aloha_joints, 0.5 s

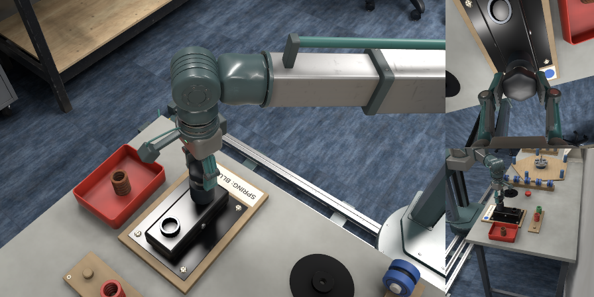R joints 46 96 141 141 0 -96 151, 565 -528 140, 0 0 -100, -29 -96 0, 47. Torso joints 558. Camera 902 -216 782, -49 -38 -78, -61 79 0
[0.798, 1.678, 0.141, 0.141, -0.001, -1.679, 2.642, 0.49, 0.558]

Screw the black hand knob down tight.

[0.798, 1.678, 0.141, 0.141, 0.000, -1.679, 2.923, 0.36, 0.558]
